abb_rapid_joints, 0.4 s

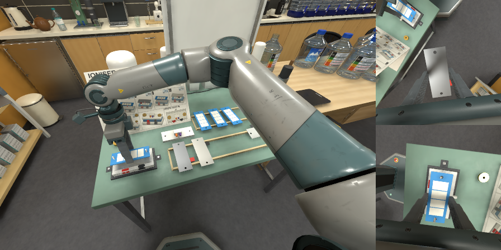R joints 99 -6 -100 90 -74 79 -5, 469 171 869, -11 -1 -99, 98 14 -12, 55. L joints 128 65 -102 95 -72 112 -95, 521 482 1118, 0 0 -100, -80 60 0, 55. Torso joints 608. Base. Camera 135 -7 1335, 70 -9 -71, -13 -99 0
T_ROB_R: MoveAbsJ [99.5,-6.2,-100.1,89.9,-73.9,79.3,-5.0], vmax, fine, tool0;
T_ROB_R: g_MoveTo 54.9;
T_ROB_L: MoveAbsJ [128.2,65.3,-101.7,95.3,-71.9,111.6,-95.3], vmax, fine, tool0;
T_ROB_L: g_MoveTo 55.0;
Set_torso [607.6];
Set_base [0.0,0.0,0.0];

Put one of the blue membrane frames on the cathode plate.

T_ROB_R: MoveAbsJ [100.6,-6.3,-102.2,95.2,-79.9,75.7,0.9], vmax, fine, tool0;
T_ROB_R: g_MoveTo 44.0;
T_ROB_L: g_MoveTo 43.5;
Set_base [0.0,0.1,0.0];
